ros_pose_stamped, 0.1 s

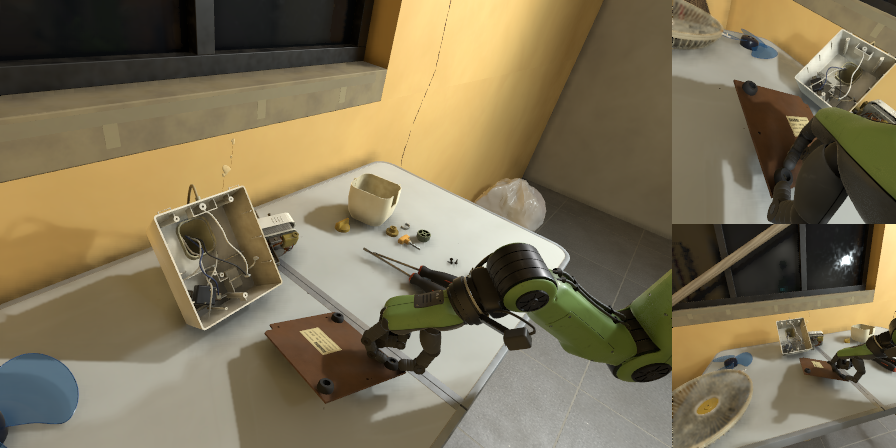R 470 -187 734, 13 12 -98, 95 -29 9, 8, tips 17 31 107, 18 62 109, 6 45 63, -10 43 56. Camera 638 169 1211, -12 -82 -55, -99 5 15
pose: {position: {x: 0.4696, y: -0.1868, z: 0.7336}, orientation: {x: -0.800, y: -0.594, z: -0.088, w: 0.008}}
gripper: {position: 0.0077}
thumb: {thumb_x: 0.0174, thumb_y: 0.0307, thumb_z: 0.1067}
index: {index_x: 0.0177, index_y: 0.0617, index_z: 0.1087}
middle: {middle_x: 0.0063, middle_y: 0.0452, middle_z: 0.0627}
ring: {ring_x: -0.0100, ring_y: 0.0428, ring_z: 0.0555}

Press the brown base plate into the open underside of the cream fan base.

pose: {position: {x: 0.4678, y: -0.1862, z: 0.7199}, orientation: {x: -0.801, y: -0.591, z: -0.091, w: 0.011}}
gripper: {position: 0.0000}
thumb: {thumb_x: 0.0189, thumb_y: 0.0443, thumb_z: 0.1001}
index: {index_x: 0.0217, index_y: 0.0446, index_z: 0.0978}
middle: {middle_x: 0.0063, middle_y: 0.0452, middle_z: 0.0629}
ring: {ring_x: -0.0099, ring_y: 0.0424, ring_z: 0.0557}
